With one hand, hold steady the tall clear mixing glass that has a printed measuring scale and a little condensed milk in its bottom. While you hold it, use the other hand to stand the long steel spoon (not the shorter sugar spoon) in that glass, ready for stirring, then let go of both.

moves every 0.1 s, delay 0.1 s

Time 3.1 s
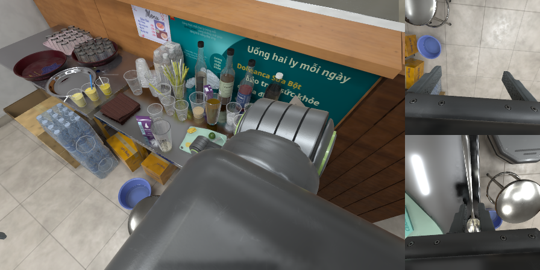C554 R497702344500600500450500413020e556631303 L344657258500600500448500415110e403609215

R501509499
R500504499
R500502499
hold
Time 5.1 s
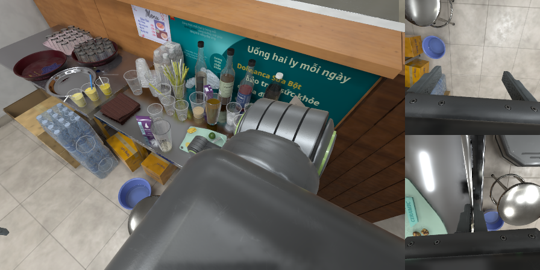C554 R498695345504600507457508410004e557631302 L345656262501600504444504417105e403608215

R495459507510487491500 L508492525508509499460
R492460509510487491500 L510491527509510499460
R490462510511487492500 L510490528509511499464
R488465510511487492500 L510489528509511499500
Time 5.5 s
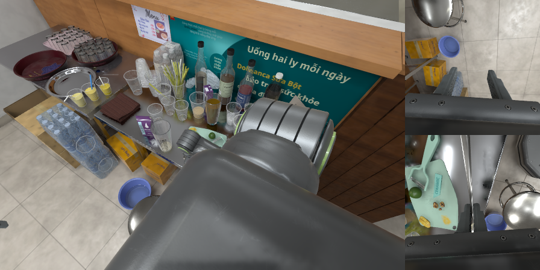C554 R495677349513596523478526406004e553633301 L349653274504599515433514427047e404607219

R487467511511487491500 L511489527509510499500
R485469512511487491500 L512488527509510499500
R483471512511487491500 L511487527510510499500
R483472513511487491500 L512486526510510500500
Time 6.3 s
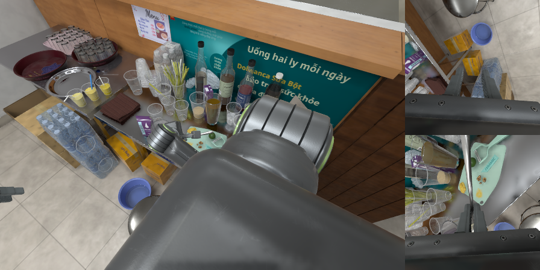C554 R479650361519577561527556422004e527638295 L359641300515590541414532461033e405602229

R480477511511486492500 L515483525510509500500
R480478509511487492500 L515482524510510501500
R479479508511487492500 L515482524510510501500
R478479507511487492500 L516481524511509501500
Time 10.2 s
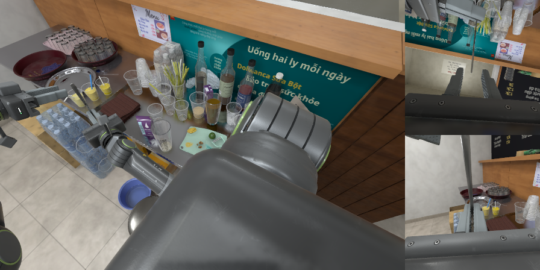C554 R404617359431500572572500569004e503636284 L400588353551534579414512550033e414586250

L507502506
L511503512500500501500
L514504515
L513503513
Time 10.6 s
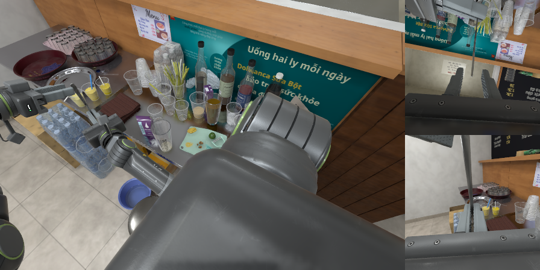C554 R404617359431500572572500569004e504636284 L404590358551534579414511550033e416583254

L508501508
L504500503
hold
hold
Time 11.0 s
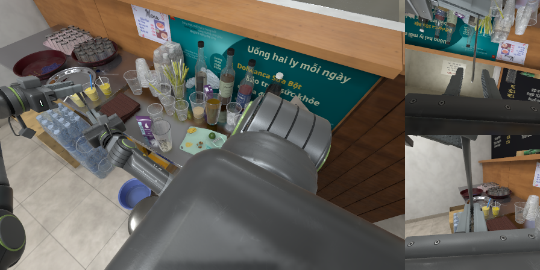C554 R404617359431500572572500569004e503636283 L406590361551534579414511550033e417581255

hold
L502499497500500500468
hold
hold
hold
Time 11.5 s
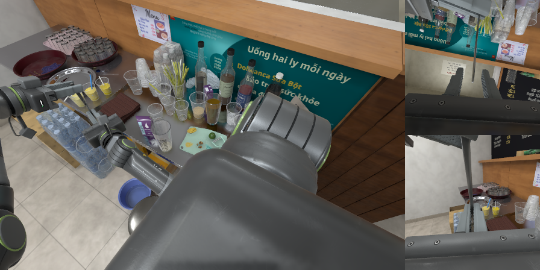C554 R404617359431500572572500569004e503636283 L406590361551534579414511550024e417581255

hold
hold
hold
hold
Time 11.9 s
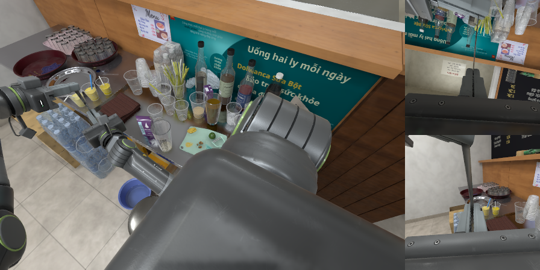C554 R404617359431500573573500569004e503636283 L406590361550534579414511550001e417581255

hold
hold
L502498497
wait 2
R500499498500500499540
R501499498500500499540
R501499497500500500540
R501499497501500500540
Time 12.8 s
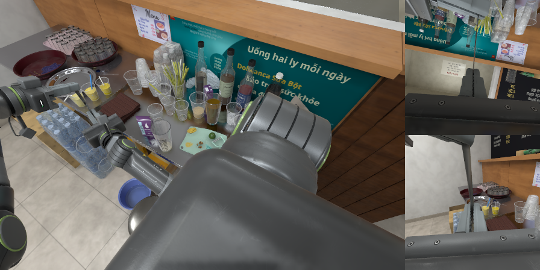C554 R404617359431500573573500569004e503636283 L406590361550534579414511550001e417581255

R501499497501499500540
R502499497500500500540
R503498497500500500540
R504499496500500500540
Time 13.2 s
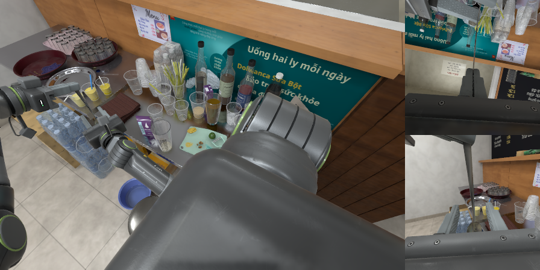C554 R405617359431500573573500569054e504636282 L406590361551534579414511550001e417581255

R508502494500500500540
R515506493500501500527
R527514494500503500500
R537523496499505500500 L502498497
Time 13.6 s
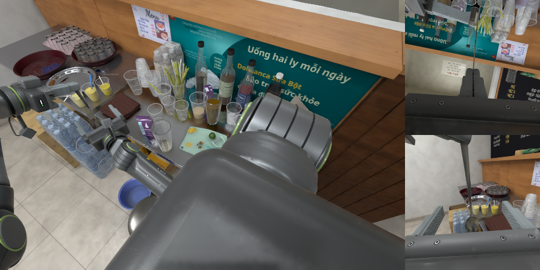C554 R410619357432500573573500568110e510637277 L406590361551534579414511550001e417581255

R543530499499507499500 L502494497
R544532501499508499500 L501490498
R544533502498509499500 L501481499
R544533502498509499500 L501473499
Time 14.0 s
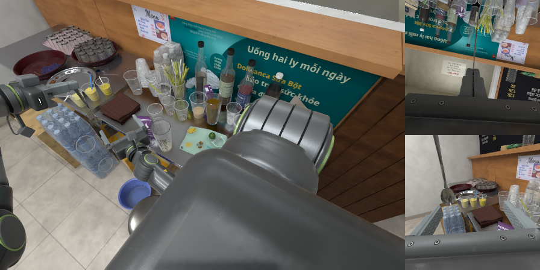C554 R428633357440503580580500560110e523637271 L406587361551534579414511550001e416579256

R544533502498509499500 L501465499
R544533502498509499500 L501460500
R543535503498509499500 L500457500
R540538504499508499500 L500458500
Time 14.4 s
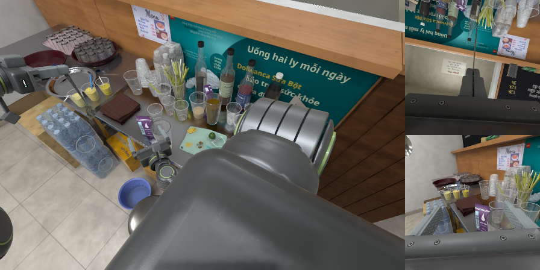C554 R445646359450506587587500550110e532637268 L406574362551534579414511550001e415574257

R531542505499506499500 L501463500
R521547506499505499500 L501470499
R510548507499503500500 L500479499
R502545507 L500487498
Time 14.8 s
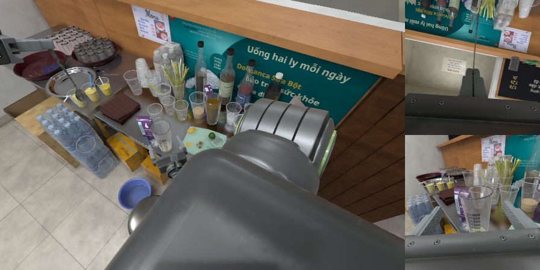C554 R459665362459508591591499541110e538636272 L406558363551534579414511550001e412563259

R499534505 L500493498
R499521503
R500509501
L502499496
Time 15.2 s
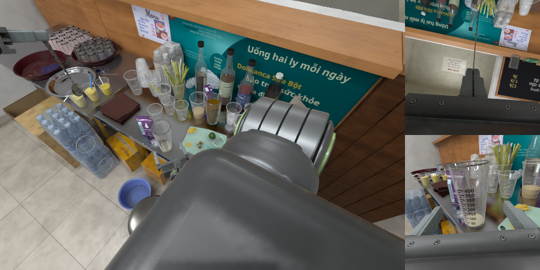C554 R460681365460508591591500540110e534638279 L406555363551534579414511550001e412560259

R500499498
hold
hold
hold
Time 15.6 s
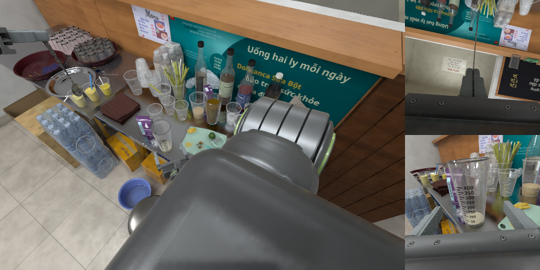C554 R459682365460509591591500540110e533638280 L406555363551534579414511550001e412560259

hold
R500499499 L501500497
hold
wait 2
R497499505
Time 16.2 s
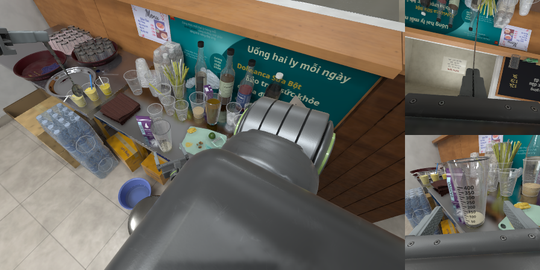C554 R459682365460509591591500540110e533638280 L406555363551534579414511550001e412561259

R494500512
R490501522
R486502530
R485502532
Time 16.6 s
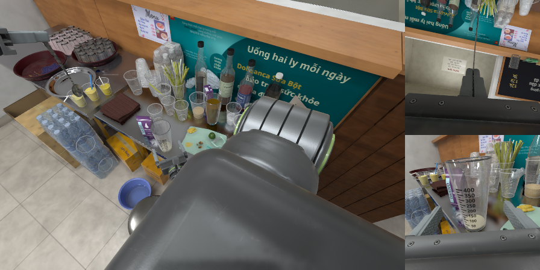C554 R456682373460508591591500540110e528638289 L406555363551534579414511550001e412561259

R487502530
R490501522 L501498497
R494500513
R498499505
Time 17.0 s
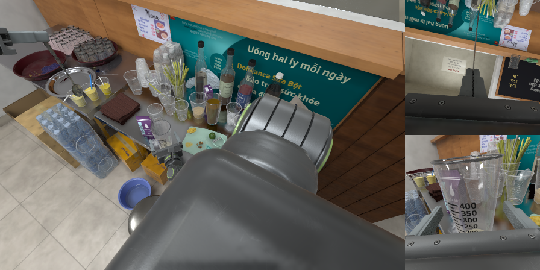C554 R450684383460508591591500540110e522637298 L406555363551534579414511550001e412560259

hold
R500499499
hold
R500499499500500500460
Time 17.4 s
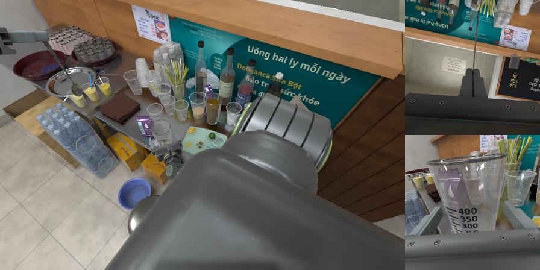C554 R450684385460509591591500540110e521637300 L406555363551534579414511550001e412560259

hold
hold
hold
hold
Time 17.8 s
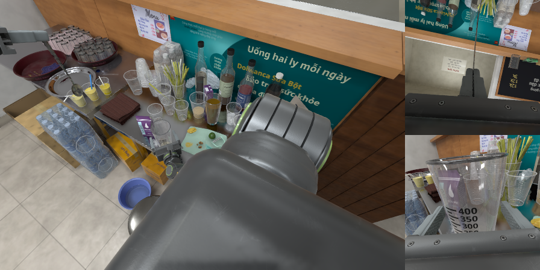C554 R450684385460509591591500540087e521637300 L406555363551534579414511550001e412560259

hold
hold
hold
R501498498500500500493
hold
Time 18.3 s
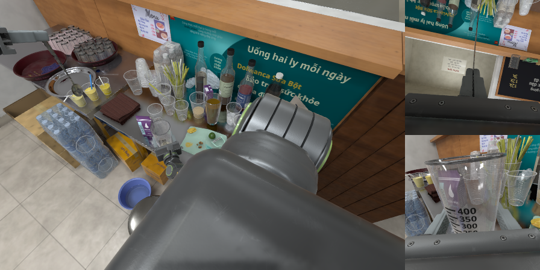C554 R450684385460509591591500540075e521637300 L406555363551534579414511550001e412560259

R500498499500500500504
hold
hold
hold
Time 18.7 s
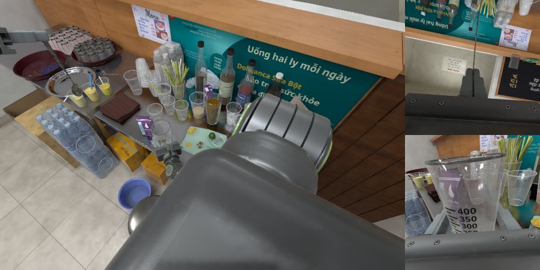C554 R450684385460509591591500540075e521637299 L406555363551534579414511550001e412560259

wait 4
R501498498
hold
hold
hold
R500493498
R499485497
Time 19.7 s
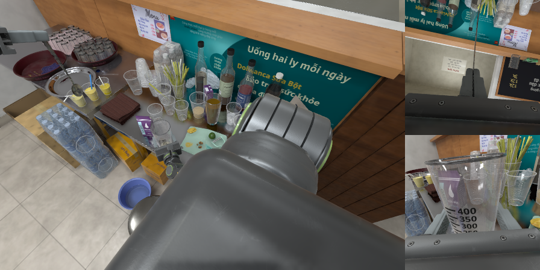C554 R450683385460509591591500540075e522637299 L406555363551534579414511550001e412560259

R497473495
R493463494501499500500
R486457491501497500500
R479454489501496500500
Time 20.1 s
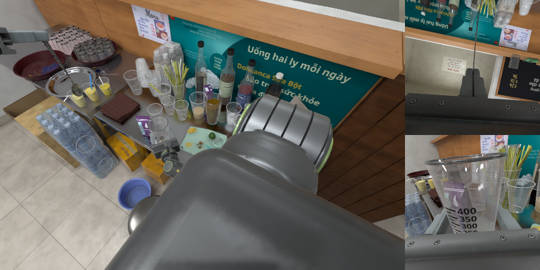C554 R447671383459509591591500541075e526638294 L406555363551534579414511550001e412560259

R474455488501495500500
R471456487501494500500
R470458486501493500500
R468459485500493500500
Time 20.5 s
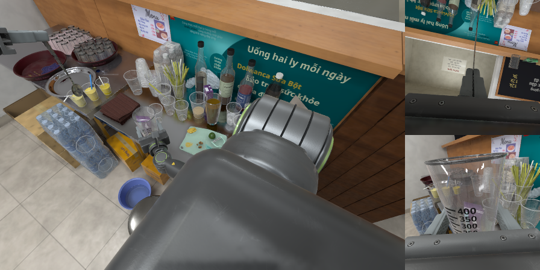C554 R435652378452509587587500549075e523638291 L406555363551534579414511550001e412560259

R465462483500492500500
R463465482501492500500
R462468481501492500500
R460471480500491500500
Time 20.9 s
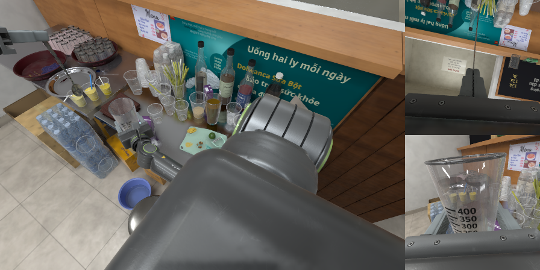C554 R420636371442509581581500558075e513637289 L406555363551534579414511550001e412560259

R462476481500491500500
R467480483501493500500
R477486487500495500500
R486491491500496500500
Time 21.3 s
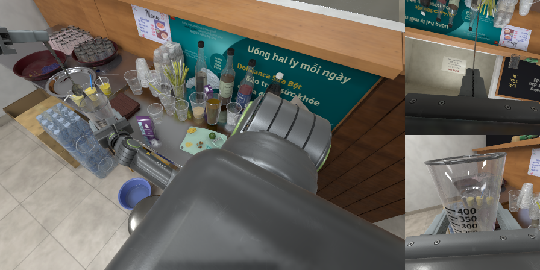C554 R405627364434508574575500567075e505636288 L406555363551534579414511550001e412560259

R494495495
hold
hold
hold
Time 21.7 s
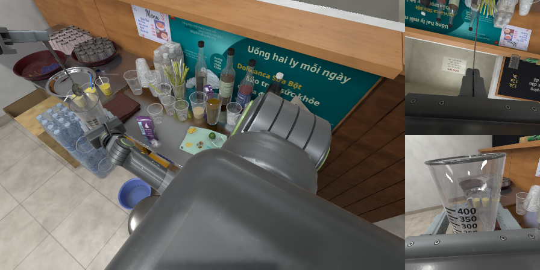C554 R401625362431509572572500569075e502635287 L406555363551534579414511550001e412560259

hold
hold
L501505495501500500500
L500512494502500499500
